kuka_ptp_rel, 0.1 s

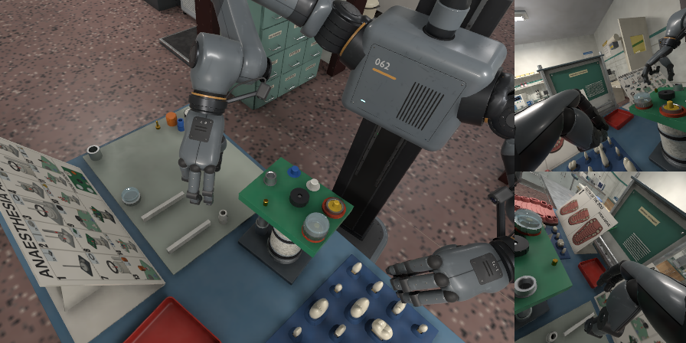R joints 101 85 -92 119 90 -50 33, 589 -177 226, -1 0 -100, 89 45 -1, 62, tips 17 7 123, 27 86 124, 6 86 124, -13 40 66. L joints 11 43 7 135 66 -68 22, 529 177 236, 23 -53 -82, -84 32 -44, 0, tips 15 -38 123, 24 -49 124, 6 -50 124, -13 -51 121. Torso joints 610. Base. Camera 849 101 723, -53 -35 -77, -62 78 7

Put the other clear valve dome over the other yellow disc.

R: PTP_REL {A1 -1.86, A2 1.17, A3 -0.22, A4 -1.52, A5 0.80, A6 1.42, A7 -3.09}
R: GRIP(62.2)
L: PTP_REL {A1 0.03, A2 0.00, A3 -0.05, A4 -0.01, A5 -0.04, A6 0.00, A7 0.02}
